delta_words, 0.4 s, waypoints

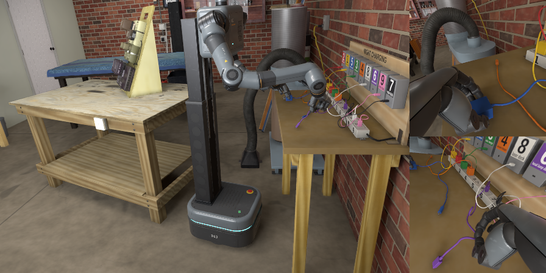R 490 485 1346, -21 94 27, 87 6 48, 0, tips 18 45 108, 25 57 109, 6 45 64, -14 43 56. L 506 549 1871, 50 87 -2, -19 8 -98, 32, tips 16 -21 124, 26 -70 125, 6 -70 125, -14 -43 56. Base. Camera 1438, -3 39 92, 100 8 0

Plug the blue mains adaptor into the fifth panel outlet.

R right 0 open 1t502515489i499485490m500500500r500499501 L right 0 open 13t501505500i501493500m500493500r500502509 B500500500
